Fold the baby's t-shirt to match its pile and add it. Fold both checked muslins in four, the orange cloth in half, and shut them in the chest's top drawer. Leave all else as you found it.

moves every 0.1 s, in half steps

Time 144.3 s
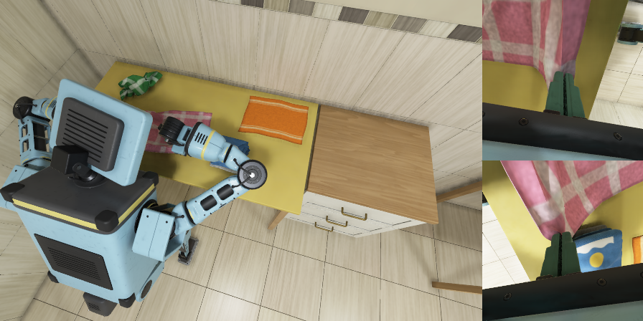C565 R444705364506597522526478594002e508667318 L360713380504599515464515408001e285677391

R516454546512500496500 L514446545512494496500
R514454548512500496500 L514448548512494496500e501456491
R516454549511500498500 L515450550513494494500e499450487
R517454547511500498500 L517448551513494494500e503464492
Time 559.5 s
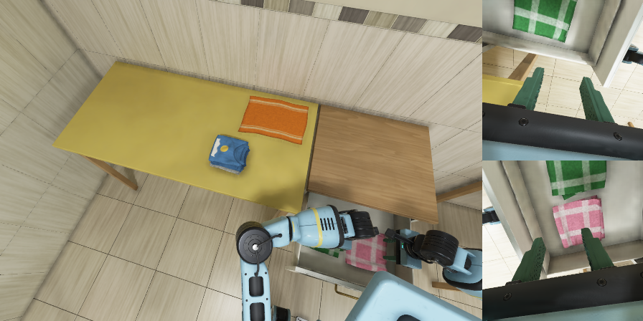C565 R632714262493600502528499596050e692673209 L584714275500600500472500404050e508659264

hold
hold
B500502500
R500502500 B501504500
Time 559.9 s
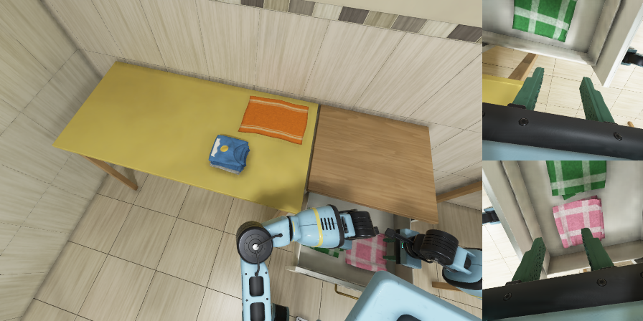C565 R632715262493600502528500596050e691673210 L584714276500600500472500404050e507659264

B501508500
B501511500
B502514500
B502517500
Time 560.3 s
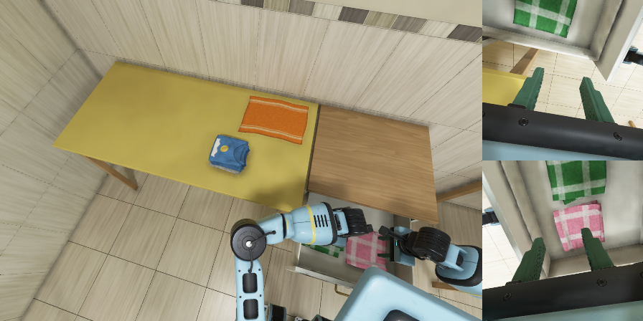C565 R627715264493600502528500596050e687673212 L579714278500600500472500404050e503659266

B503520500
B503523500
B503525500
B503527500
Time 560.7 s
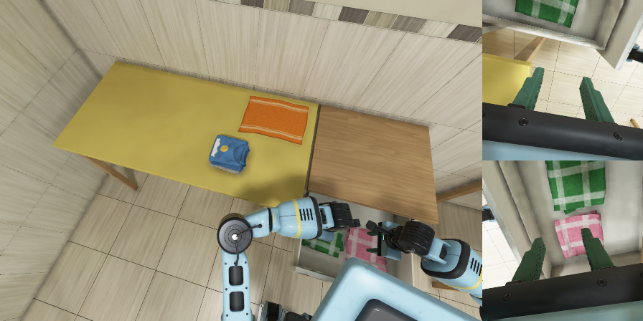C565 R617715268493600502528500596050e678673216 L569714282500600500472500404050e494659270

B504530500
B505532500
B505533500
B504534500
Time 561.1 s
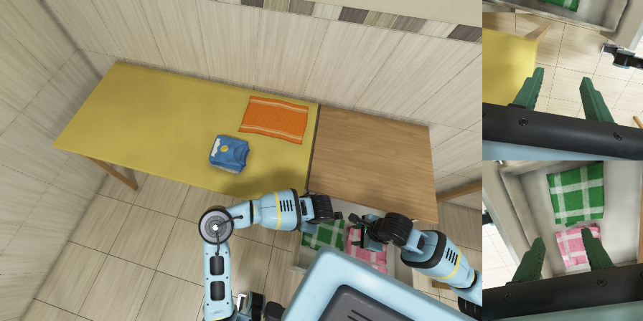C565 R604715274493600502528500596050e666673221 L556714288500600500472500404050e482659276

B504536500
B505538500
B505539500
B505538500
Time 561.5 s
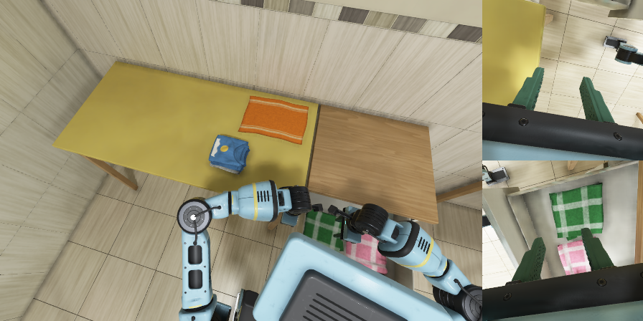C565 R588715281493600502528500596050e650673228 L540714295500600500472500404050e466659282

B505538500
B505538500
B505539500
B505538500
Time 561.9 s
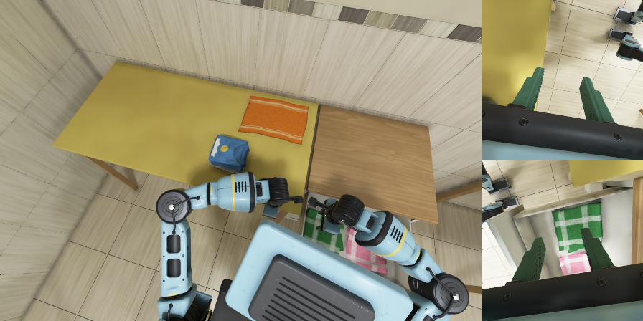C565 R573715288493600502528500596050e635673235 L525714302500600500472500404050e451659289

B505537500
B505536500
B505534500
B504533500
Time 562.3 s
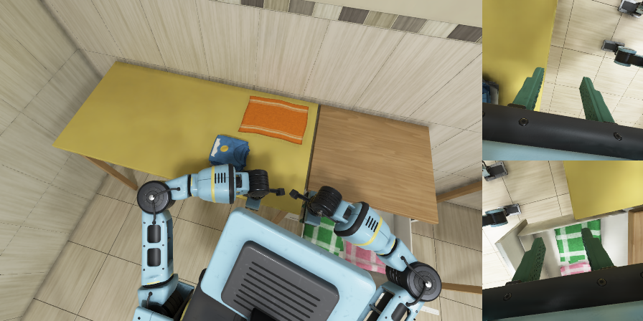C565 R558715294493600502528500596050e620673242 L510714308500600500472500404050e436659296

B504531500
B504529500
B504527500
B503525500
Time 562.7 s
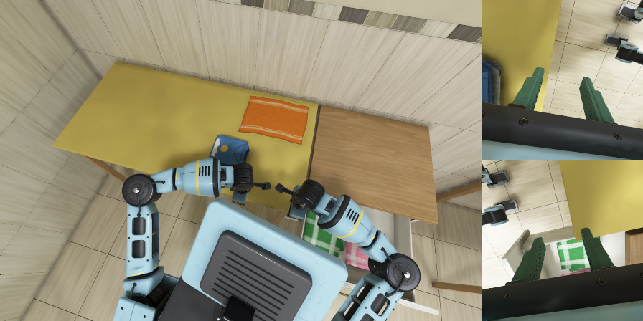C565 R547715300493600502528500596050e608673247 L499714313500600500472500404050e424659301

B503522500
B502519500
B502516500
B502514500
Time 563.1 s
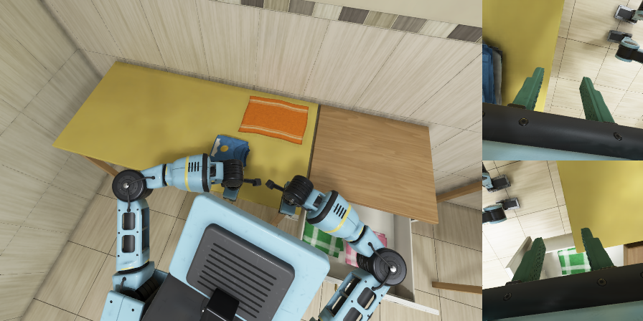C565 R539715303493600502528500596050e600673250 L491714317500600500472500404050e416659305

B502511500
B501508500
hold
B502501500
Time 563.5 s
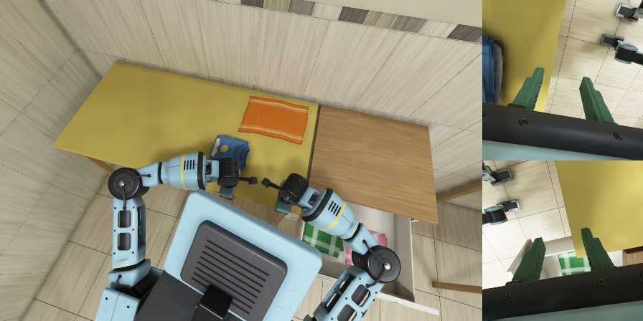C565 R537715304493600502528500596050e597673252 L489714318500600500472500404050e413659306

B510501499
B524502497
B538503496
B548504495
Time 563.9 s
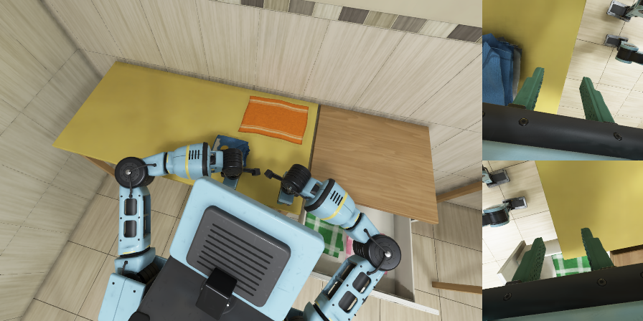C565 R540714315493600503528499596050e599673260 L492714329500600500471500404050e415659316

B556505494
B559506493
B559505493
B556505494
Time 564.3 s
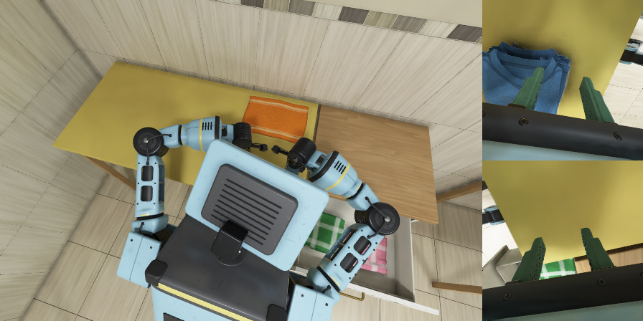C565 R548715340493600502530500595050e606673283 L500714355500600500470500405050e423659342

B549504495
B540503495
B527502496
B514502498
